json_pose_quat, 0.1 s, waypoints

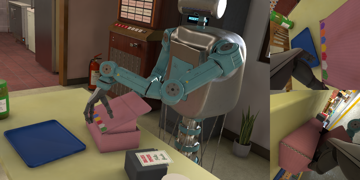R 428 -99 105, 98 -2 -20, 4 99 10, 0, tips 16 31 124, 22 43 123, 4 47 124. L 564 97 142, -16 48 -86, -68 58 45, 92, tips 15 7 124, 21 -100 126, 4 -101 126. Base. Camera 879 1112 667, -39 -86 -34, -92 38 10
{"right": {"position": [0.428, -0.099, 0.105], "rotation": [0.634, 0.048, 0.772, 0.025], "gripper": 0.000, "thumb": [0.016, 0.031, 0.124], "index": [0.022, 0.043, 0.123], "middle": [0.004, 0.047, 0.124]}, "left": {"position": [0.564, 0.097, 0.142], "rotation": [0.020, -0.377, 0.889, 0.259], "gripper": 0.092, "thumb": [0.015, 0.007, 0.124], "index": [0.021, -0.100, 0.126], "middle": [0.004, -0.101, 0.126]}, "base": [0.000, 0.000, 0.000]}

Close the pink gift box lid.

{"right": {"position": [0.428, -0.099, 0.104], "thumb": [0.018, 0.046, 0.119], "index": [0.019, 0.034, 0.118], "middle": [0.005, 0.042, 0.121]}, "left": {"position": [0.559, 0.080, 0.118], "rotation": [0.022, -0.377, 0.890, 0.257], "gripper": 0.093, "index": [0.021, -0.101, 0.126]}}
